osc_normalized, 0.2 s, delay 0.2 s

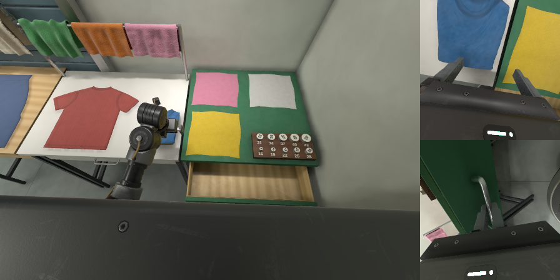R 208 -165 714, 80 0 -60, -60 0 -80, 10. L 506 196 903, 29 0 -96, 0 -100 0, 110. Base. Camera 116 3 1563, 47 2 -88, 4 -100 0

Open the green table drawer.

[-0.015, -0.004, 0.000, 0.000, 0.000, 0.000, 1.00, 0.000, 0.000, 0.000, 0.000, 0.000, 0.000, -1.00, 0.000, 0.000, 0.000]
